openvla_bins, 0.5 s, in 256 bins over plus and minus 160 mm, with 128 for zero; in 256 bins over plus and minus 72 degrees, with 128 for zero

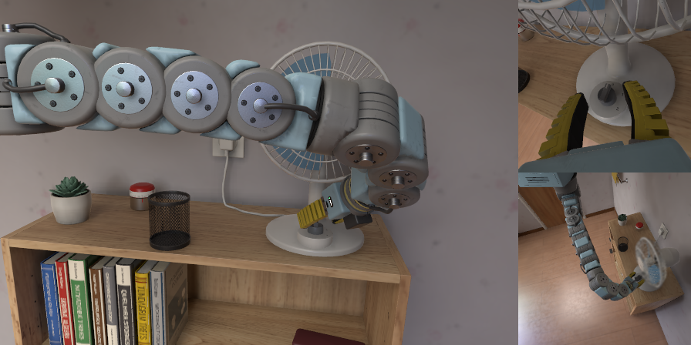R 117 89 734, -34 39 85, 92 -7 40, 55. Base. Camera 1276, 3 -97 -24

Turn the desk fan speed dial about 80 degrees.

121 136 146 128 128 128 149 128 128 128
